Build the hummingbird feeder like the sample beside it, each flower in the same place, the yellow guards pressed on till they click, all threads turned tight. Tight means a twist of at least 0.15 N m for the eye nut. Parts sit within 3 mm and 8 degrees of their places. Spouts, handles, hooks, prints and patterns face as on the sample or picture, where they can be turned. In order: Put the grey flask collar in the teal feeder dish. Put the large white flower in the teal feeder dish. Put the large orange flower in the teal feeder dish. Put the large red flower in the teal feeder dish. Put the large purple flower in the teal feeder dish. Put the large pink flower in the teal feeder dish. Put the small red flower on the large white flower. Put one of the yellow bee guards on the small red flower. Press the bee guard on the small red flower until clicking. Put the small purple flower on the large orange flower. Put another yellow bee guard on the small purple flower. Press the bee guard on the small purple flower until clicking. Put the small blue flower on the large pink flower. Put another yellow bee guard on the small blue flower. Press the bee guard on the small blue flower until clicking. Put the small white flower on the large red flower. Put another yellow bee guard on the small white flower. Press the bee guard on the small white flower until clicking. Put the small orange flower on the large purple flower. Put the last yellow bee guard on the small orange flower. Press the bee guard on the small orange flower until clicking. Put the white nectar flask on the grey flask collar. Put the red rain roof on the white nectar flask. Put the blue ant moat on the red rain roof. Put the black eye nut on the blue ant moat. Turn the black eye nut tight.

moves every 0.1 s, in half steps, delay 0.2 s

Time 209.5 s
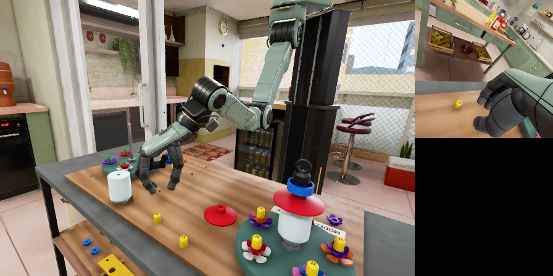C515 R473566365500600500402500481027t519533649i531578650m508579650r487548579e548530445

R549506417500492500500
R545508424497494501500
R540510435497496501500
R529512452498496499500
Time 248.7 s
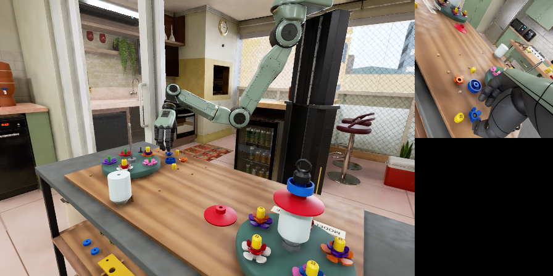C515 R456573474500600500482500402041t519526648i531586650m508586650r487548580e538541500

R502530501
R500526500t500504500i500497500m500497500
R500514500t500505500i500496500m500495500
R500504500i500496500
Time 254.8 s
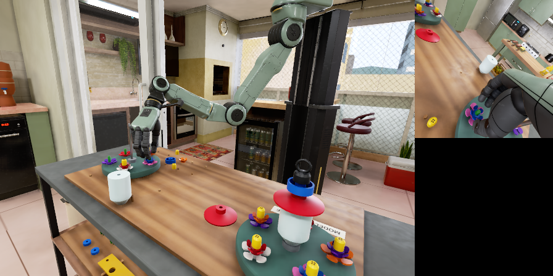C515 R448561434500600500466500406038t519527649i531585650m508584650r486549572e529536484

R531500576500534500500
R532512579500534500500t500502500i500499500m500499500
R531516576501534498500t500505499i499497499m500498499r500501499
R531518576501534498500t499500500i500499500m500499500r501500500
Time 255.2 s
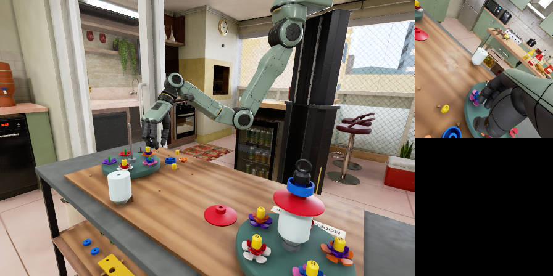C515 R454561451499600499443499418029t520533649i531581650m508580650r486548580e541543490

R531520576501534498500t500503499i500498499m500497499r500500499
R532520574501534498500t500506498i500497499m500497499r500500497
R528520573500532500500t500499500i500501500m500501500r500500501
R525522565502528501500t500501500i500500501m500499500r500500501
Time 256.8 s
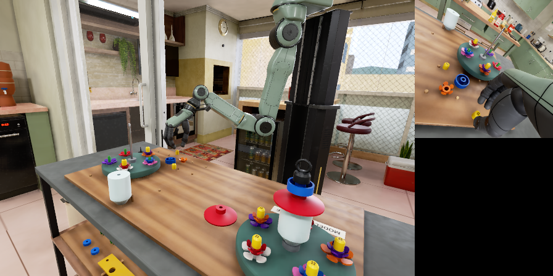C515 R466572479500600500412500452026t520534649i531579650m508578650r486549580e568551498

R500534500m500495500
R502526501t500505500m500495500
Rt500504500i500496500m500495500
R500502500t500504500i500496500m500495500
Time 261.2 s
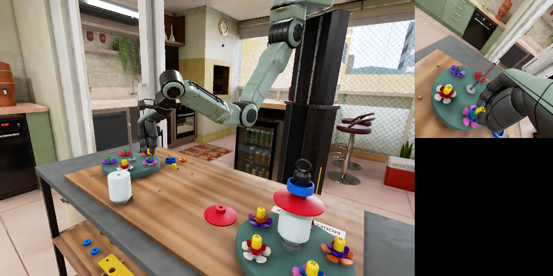C515 R447563430500600500430500572007t519543649i530570650m508567650r486551570e535533461

R500516500r500500499
R500512500i500497499
R500508500m500495498
hold
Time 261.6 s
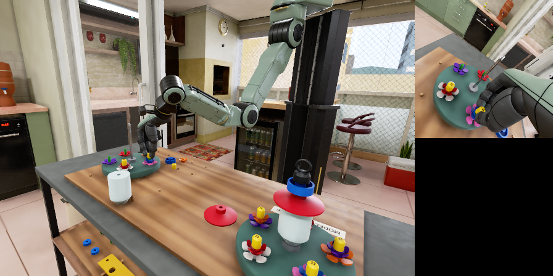C515 R447566430500600500430500571007t519543649i531570650m508567650r486551569e536533461

Rr500500499
hold
hold
Rt500504499i500499500m500498499
R500500500t500501500i499500500m500499500r500500501
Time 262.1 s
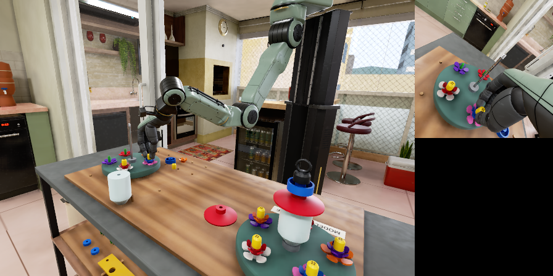C515 R447566430500600500430500571007t519543649i531570649m508567650r486551568e536533462

Rt500499500i500501500m500501500
Rt500499500
Rt500499500i500501500m500501500
Rt500499500i500502500m500501500
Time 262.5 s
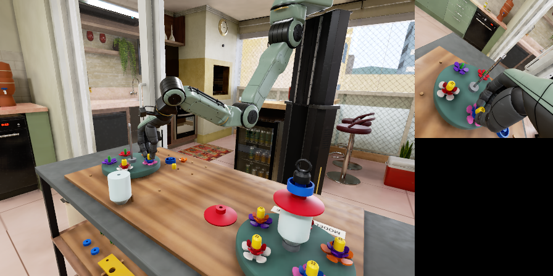C515 R447566430500600500430500571010t519541649i531571650m508568650r486551569e536533462

Rt500495500i500505500m500506500
Rt500496499i500505500m500508499r500498505
Rt500497500m500506500r500499506
Ri500500501r500499507
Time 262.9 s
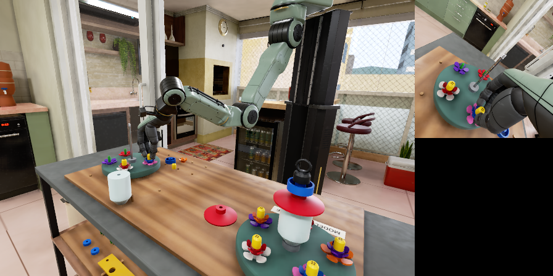C515 R447566430500600500430500571018t519537649i531575650m508573650r486550570e536533462

Ri500499500r500499506
R500496500
R502486501
R505474498r500500501
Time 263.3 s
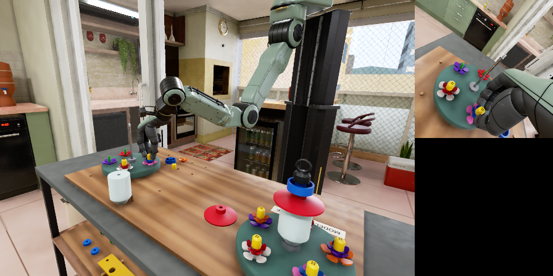C515 R447566430500600500430500571020t519536649i531575650m508576650r486549579e536533462

R513472496
R526482493
R528498494
R515512497
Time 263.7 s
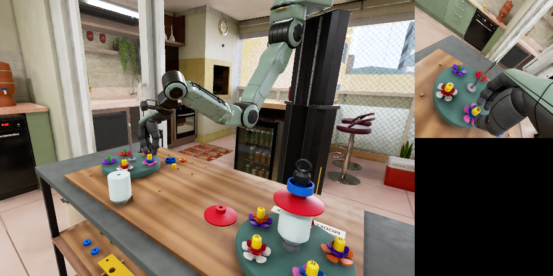C515 R450561429500600500430500571020t519536649i531575650m508576650r486549579e537534461

R503526499
R497540501
R500546500
R504544497i501506503
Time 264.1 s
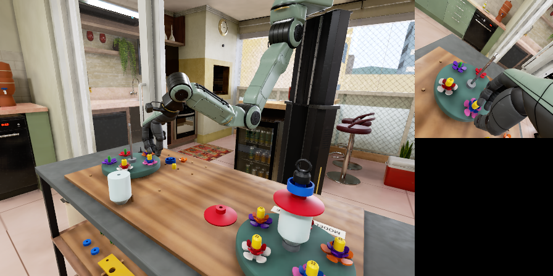C515 R451563429498600500430499572018t519536649i530570648m508576650r486549580e539535462

R504534497i501508505
R504516497i502510505
R504502497i502511505
R501492498i502512504
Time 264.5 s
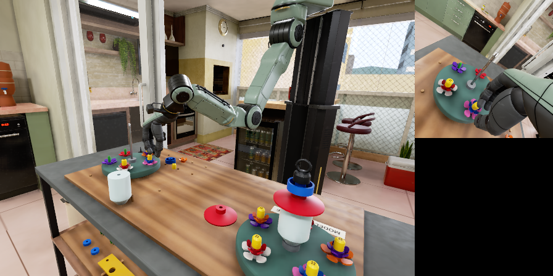C515 R451563429498600500430498572017t519536649i530570649m508576650r486549580e539535462

R489488503
R470496507i501505501
R470512507t500505500i500489498m500496500
R485528503t500507500i499485498m500494500
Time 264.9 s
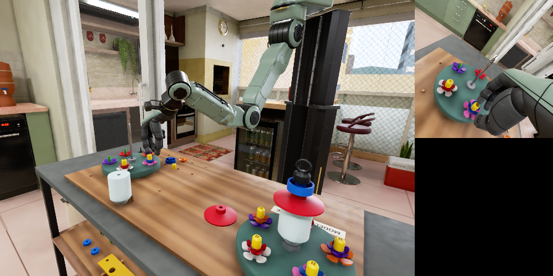C515 R449562429500600500430500571023t519536649i532581653m508576650r486549580e536533461

R496528500i499486498
R500514500t500506500i499491499m500494500
Rt500500499i499497499m500494500
R502504501t501504499i499496499m500498499
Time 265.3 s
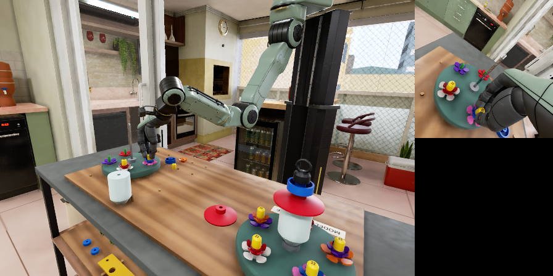C515 R447566429500600500430500571007t519542650i532568651m508569651r486549580e536533461

R502502501t501508497i498494498m500498498r500500498
R503498499t501513496i498492497m500497497r500500496
Rt501513496
R502496501m500495498r500500496
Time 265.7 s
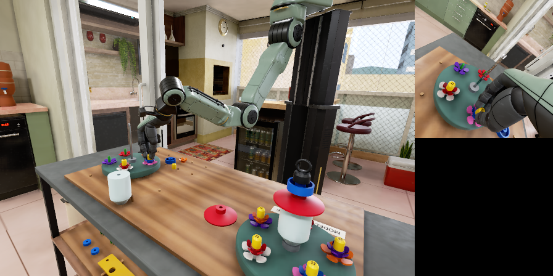C515 R447566429500600500430500571006t519543649i531567651m508569650r486549577e536533462

Rr500500497
Rr500500497
Rr500501497
R502498501t501506499i499496499m500498499r500500499
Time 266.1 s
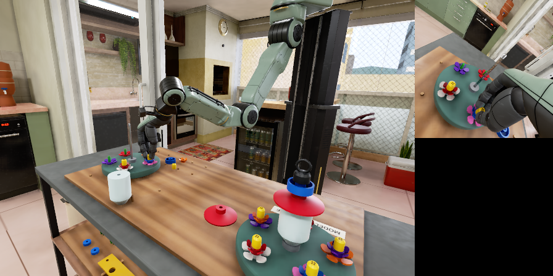C515 R447566429500600500430500571006t519543649i531567651m508569650r486549573e536533461

R500502500t500499500i500499500m500500499r500500502
Ri500501500m500501500
hold
R504490497500498500500t500499500i500501500m500501500
R509470496500494500500i500501500m500502500
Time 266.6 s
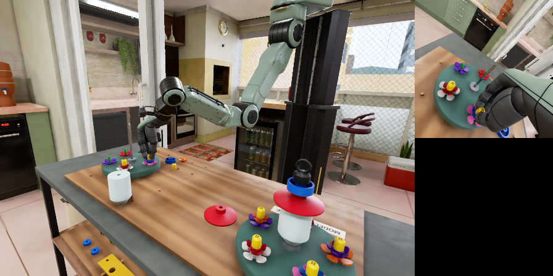C515 R447566429500600500430500571008t519542649i531569651m508570650r486549574e536533461

R519464489500484500500t500495500i499505499m500505500
R531474482500472500500t500495500i499507499m500505500r500500503
R539488477500464500500t500499500i500503499m500501500r500499504
R540494475501464498500t500497500i500503500m500502500r500500504
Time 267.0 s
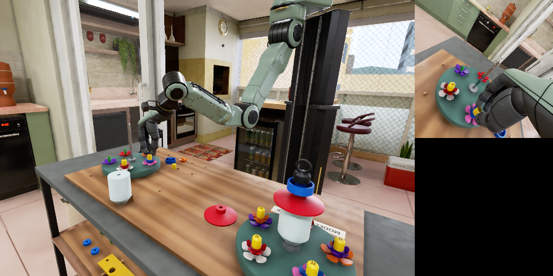C515 R451560427500600500422500562017t519538649i531573650m508575650r486549575e539535462

R539498477501464498500t500495500i500505500m500505500
R540500475500464500500t500491500i500508500m500509500r500500502
R540500475500464500500t500490500i500510500m500510500
R540500475498464499500
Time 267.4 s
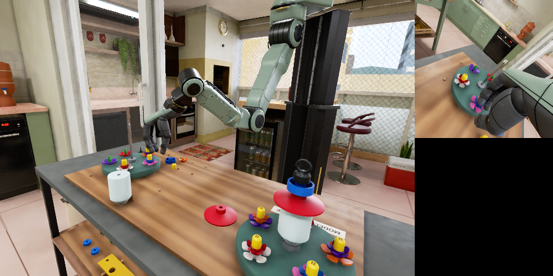C515 R458559422500600501409500541024t519535649i531578650m508578650r486549579e547540466

R539502477499464497500
R539500477501462498500
R539500477500462500500
R540502475500464500500
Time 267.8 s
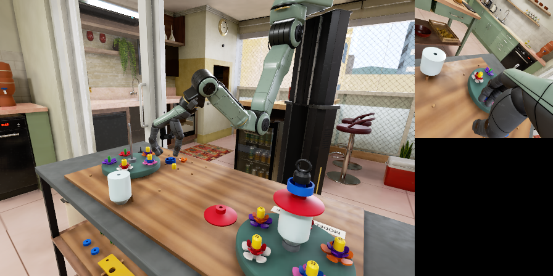C515 R467560417501600501401500514041t519526649i531586650m509586650r487548580e553543469

R540502475500464500500
R539500477500464500500
R539500477498464499500
R540502475498464499500
